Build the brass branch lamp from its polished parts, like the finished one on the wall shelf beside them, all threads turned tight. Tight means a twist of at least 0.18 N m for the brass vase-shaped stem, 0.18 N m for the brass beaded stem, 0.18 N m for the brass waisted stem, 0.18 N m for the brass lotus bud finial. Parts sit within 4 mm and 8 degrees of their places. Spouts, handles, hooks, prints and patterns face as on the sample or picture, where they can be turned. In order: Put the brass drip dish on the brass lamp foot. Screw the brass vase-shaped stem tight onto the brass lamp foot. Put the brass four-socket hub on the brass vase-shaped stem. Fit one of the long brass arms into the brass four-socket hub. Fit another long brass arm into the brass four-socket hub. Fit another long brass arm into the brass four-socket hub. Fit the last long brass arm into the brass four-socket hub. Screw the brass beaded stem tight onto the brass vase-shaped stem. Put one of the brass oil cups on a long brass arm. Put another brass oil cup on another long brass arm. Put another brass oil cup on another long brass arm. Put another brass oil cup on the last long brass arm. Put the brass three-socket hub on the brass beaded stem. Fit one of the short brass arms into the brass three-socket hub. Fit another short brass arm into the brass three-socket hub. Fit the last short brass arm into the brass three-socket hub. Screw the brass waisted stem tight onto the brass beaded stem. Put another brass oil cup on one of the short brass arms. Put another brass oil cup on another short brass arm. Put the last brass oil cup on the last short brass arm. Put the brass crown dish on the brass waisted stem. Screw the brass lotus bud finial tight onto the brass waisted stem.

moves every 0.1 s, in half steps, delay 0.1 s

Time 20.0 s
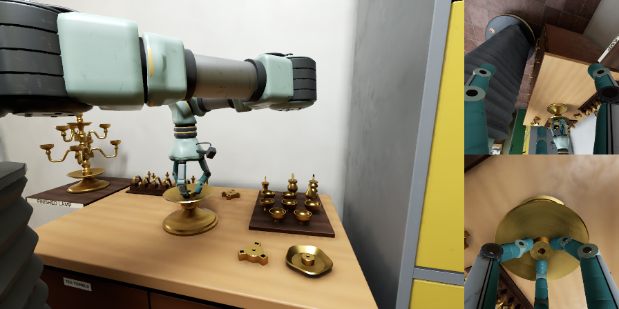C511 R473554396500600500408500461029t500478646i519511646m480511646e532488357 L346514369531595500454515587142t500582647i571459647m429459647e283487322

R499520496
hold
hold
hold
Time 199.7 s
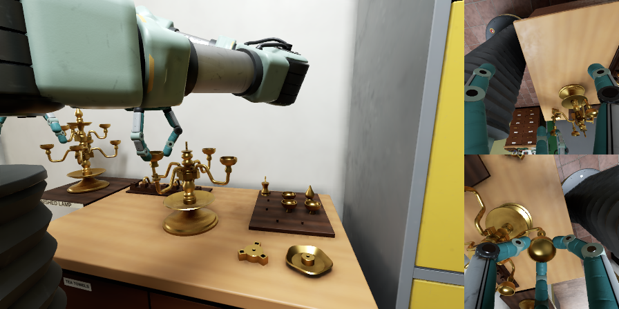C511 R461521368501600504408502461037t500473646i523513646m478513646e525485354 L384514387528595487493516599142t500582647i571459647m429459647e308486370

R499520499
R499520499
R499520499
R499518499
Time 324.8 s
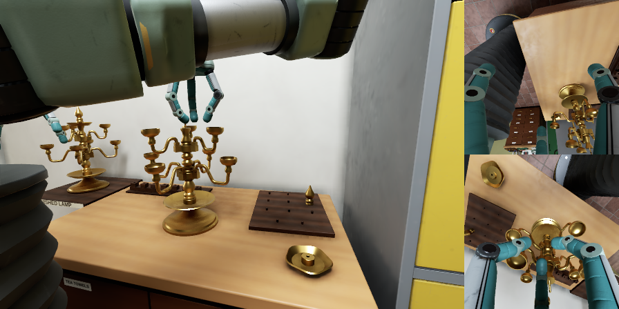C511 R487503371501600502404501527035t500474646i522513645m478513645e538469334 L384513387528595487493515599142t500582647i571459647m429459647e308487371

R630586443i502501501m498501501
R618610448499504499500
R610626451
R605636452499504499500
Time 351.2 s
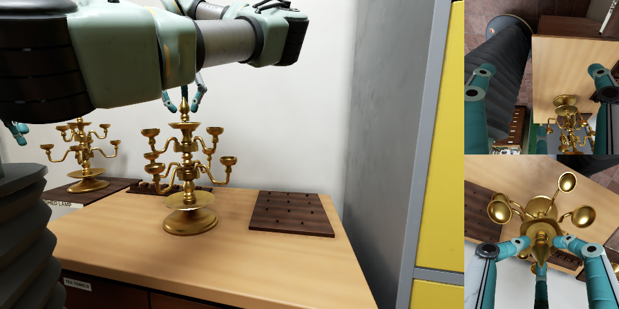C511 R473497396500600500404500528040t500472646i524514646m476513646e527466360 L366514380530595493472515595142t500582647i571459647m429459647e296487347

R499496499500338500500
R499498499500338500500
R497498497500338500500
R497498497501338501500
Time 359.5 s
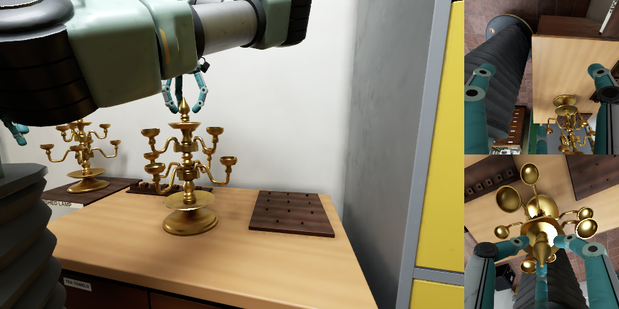C511 R473497396500600500550500414043t500470646i525514646m474515647e528458356 L366514380530595493472515595142t500582647i571459647m429459647e296487347

R497496497500338500500
R499498499501338501500
R500496497501338501500t500503500i498499500m502499500
R500498497501338501500t500504499i494497498m506497498
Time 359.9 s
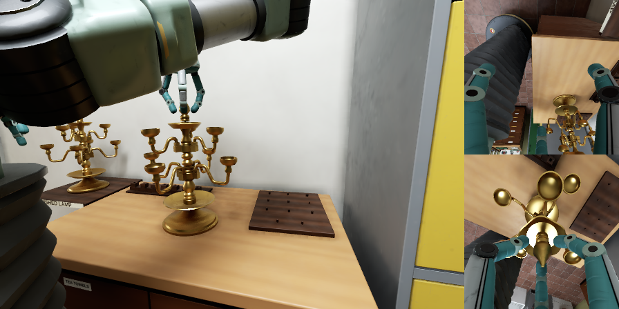C511 R473497396500600500598500479043t500470646i525514646m474515647e527455354 L366514380530595493472515595142t500582647i571459647m429459647e296487347

R499496496500338500500t500502500i498499500m502499500
R497496497500344500500t500505499i493496498m508496498
R497496497500352500500t500501501i500500501m501500501
R497496497500378500500t500505501i498499501m503498501
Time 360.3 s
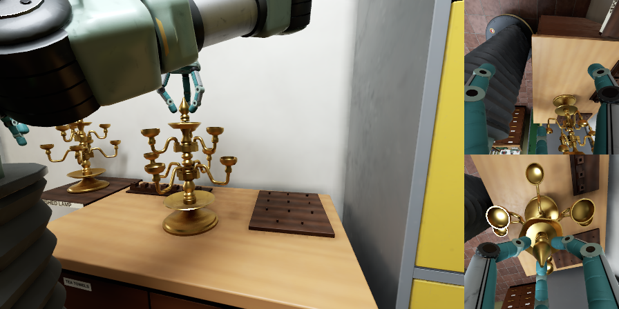C511 R473497396500600500581500558034t500474646i521512645m478512646e527454353 L366514380530595493472515595142t500582647i571459647m429459647e296487347

R499498496500408500500t500503501i499499502m502499501
R499498496500444500500t500505500i497498501m504498500
R499498496500474500500t500504500i496498500m504498500
R497496497500504500500t500504498i494497497m506497497
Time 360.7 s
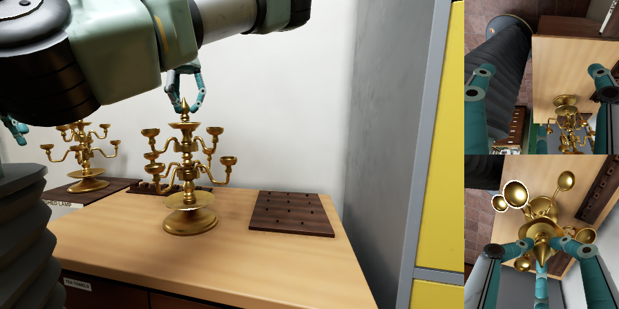C511 R473497396500600500539500592027t500479647i519511647m481511647e527453353 L366514380530595493472515595142t500582647i571459647m429459647e296487347

R497496497500532500500t500509495i488493493m513493493
R497496497500568500500t500510495i486492492m515492492
R497496497500602500500i487493493e497502506
R497496497501630499500t500511495i485493492m516490491
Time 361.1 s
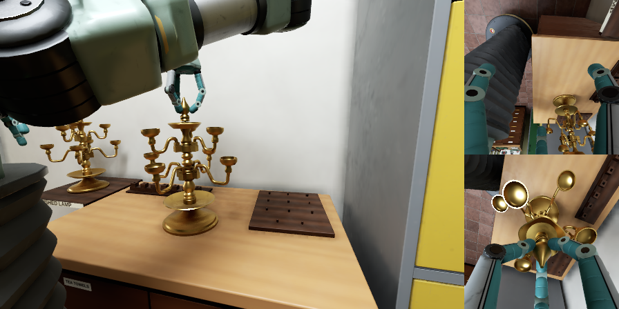C511 R473497396500600500547500588023t500481646i517509646m483510646e527453353 L366514380530595493472516595142t500582647i571459647m429459647e296487347

R497496497501646499500t500512495i484492492
R497496497501656499500
R497496497500660500500i484493492
R499496496500662500500t500513494i482491490m518488489
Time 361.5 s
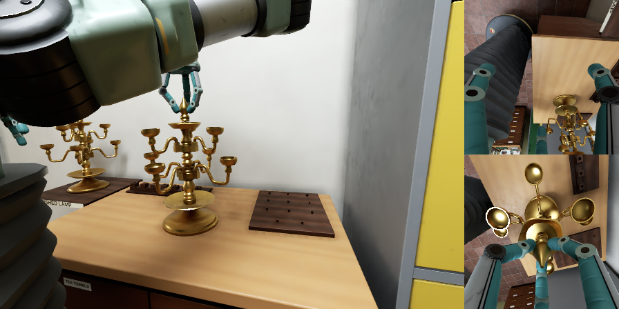C511 R473497396500600500592500539022t500482646i517509646m483510646e527454354 L366514380530595493472515595142t500582647i571459647m429459647e296487347

R499496496500662500500t500511495i484493492m516489491
R499496496500662500500
R499496496500662500500t500513494i481491490m518488490
R499496496499662499500t500510495i485494492m514490492
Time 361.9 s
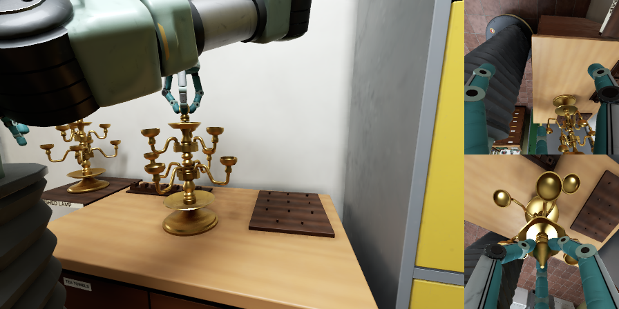C511 R473497396500600500591500458022t500482646i517509646m483510646e528456355 L366514380530595493472516595142t500582647i571459647m429459647e296487347

R499496496499662499500t500512494i483493491m516489490e494506511
R499496496499664499500t500510495i485494492m514491492
R497496494501664499500t500513494i483493491m516490490
R497496494501664499500t500515493i480491489m519488488
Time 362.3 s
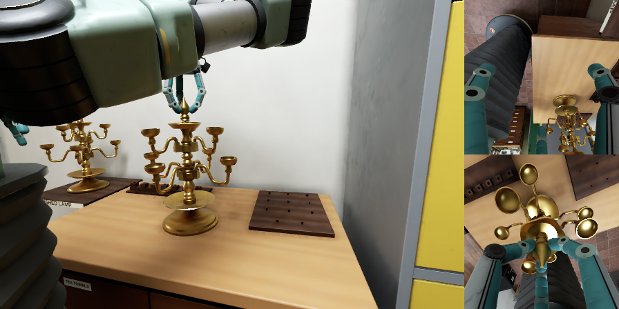C511 R473497396500600500530500405022t500481646i517509646m483510646e528458356 L366514380530595493472516595142t500582647i571459647m429459647e296487347

R497496494500662500500t500517491i477490487m522486486
R496494496500662500500
R496494496499662499500
R496494496499662499500m522487486
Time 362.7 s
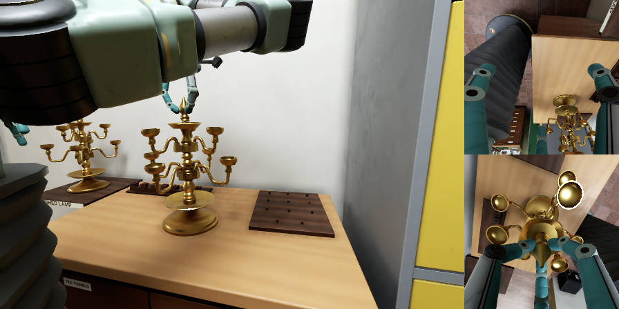C511 R473497396500600500450500414022t500481645i517509646m483509646e528461357 L366514380530595493472516595142t500582647i571459647m429459647e296487347

R496494496499662499500
R496496496500662500500
R496494496500662500500
R496494496500662500500
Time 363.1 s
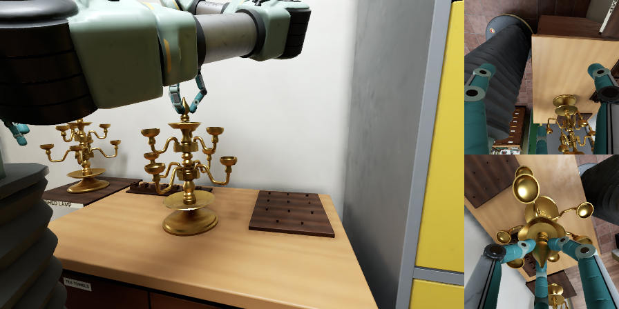C511 R474497396500600499402500479022t500481645i517509646m483509646e527463359 L366514380530595493472515595142t500582647i571459647m429459647e296487347

R496494496500662500500
R496496496500656500500
R497496497500648500500
R497494497500622500500
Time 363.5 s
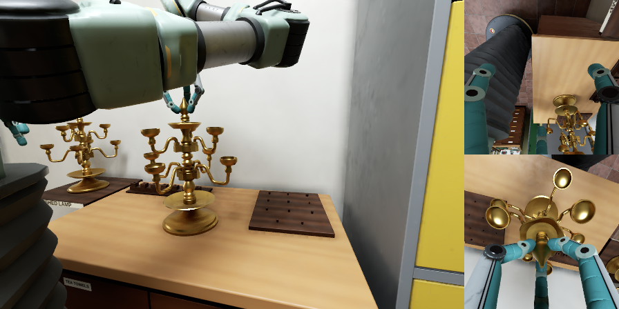C511 R473497396500600500418500558022t500481645i517509646m483509646e527466360 L366514380530595493472515595142t500582647i571459647m429459647e296487347

R497494497500592500500
R497494497500556500500t500515493i481492489m519488488
Rt500512494i483493491m517490490
R497494497500512500500t500511495i484494492m516490491
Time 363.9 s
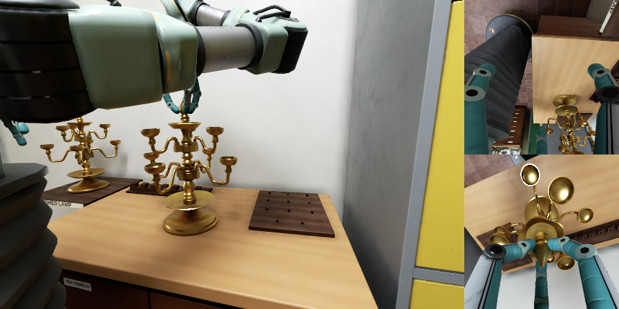C511 R473497396499600500461500592022t500481645i517509646m483509646e527469362 L366514380530595493472515595142t500582647i571459647m429459647e296487347

hold
Rt500512495
hold
Rt500509496i488495495m512493494
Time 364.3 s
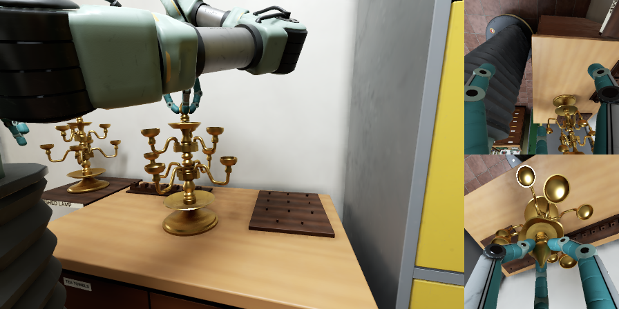C511 R473497396499600500466500594023t500481646i517509646m483509646e527469362 L366514380530595493472515595142t500582647i571459647m429459647e296487347

Rt500503498i496498498m504497498
R497496497501496499500t500499500i501500500m499500500
R497496497500484500500t500498500i502501500m498501500
R497496497500464500500t500497500i502502500m498502500
R497496497500430500500t500496500i503502500m497502500
R499498496500398500500t500493500i506504500m494504500
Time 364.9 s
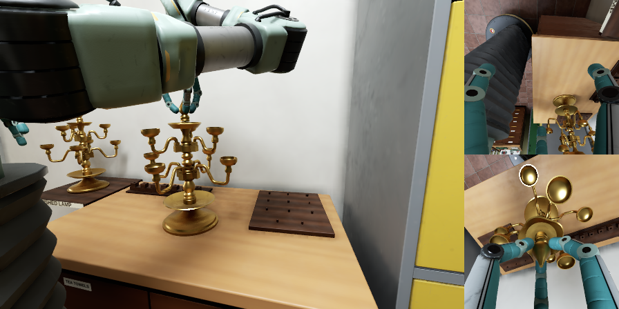C511 R473497396499600500457500590029t500478646i519511646m480511646e527468362 L366514380530595493472515595142t500582647i571459647m429459647e296487347

R499498496500372500500
R499498496500354500500i504503500
R497496497500346500500
R497496497500340500500t500499500m499501500
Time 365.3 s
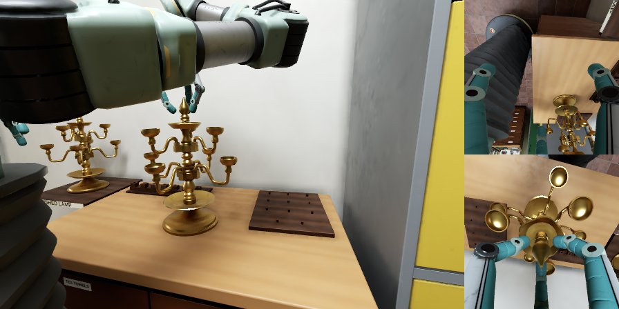C511 R473497396500600499412500547041t500471646i525514646m475514646e527466360 L366514380530595493472515595142t500582647i571459647m429459647e296487347

R497496497500338500500
R497496497501338501500
R499498496501338501500
R499498496500338500500
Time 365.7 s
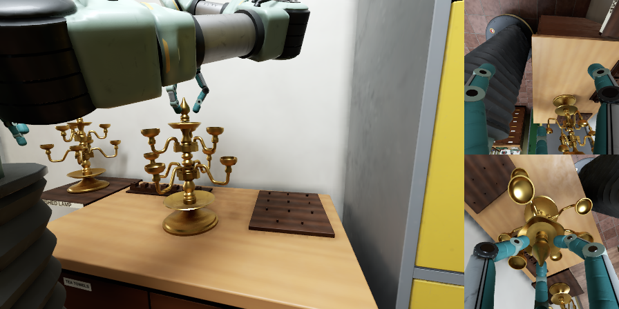C511 R473497396500600499406500467043t500471646i525515646m474515646e527463359 L366514380530595493472515595142t500582647i571459647m429459647e296487347

R499498496500338500500
R497496497500338500500
R497496497500338500500e498476491
R497496497500338500500
